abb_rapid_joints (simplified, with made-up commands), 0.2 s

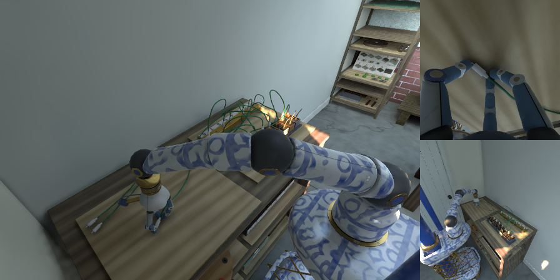R joints -52 60 -27 59 26 66 87, 533 384 869, 0 0 -100, 50 -87 0, 27, tips 0 -46 147, 8 4 147, -8 5 147. Torso joints 520. Base. Camera 101 562 1537, 55 -55 -63, -72 -69 -3
MoveAbsJ [-52.0,60.0,-27.4,59.1,25.5,66.2,86.7], v10, fine, tool0;
g_MoveTo 26.7;
Set_thumb [0.0,-46.4,147.3];
Set_index [7.6,4.0,146.8];
Set_middle [-7.7,4.8,147.2];
Set_torso [519.9];
Set_base [0.0,0.0,0.0];

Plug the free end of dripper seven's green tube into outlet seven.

g_MoveTo 24.6;
Set_thumb [0.0,-43.9,145.8];
Set_index [7.1,3.6,146.5];
Set_middle [-7.0,4.3,146.9];
Set_base [0.0,0.2,0.0];
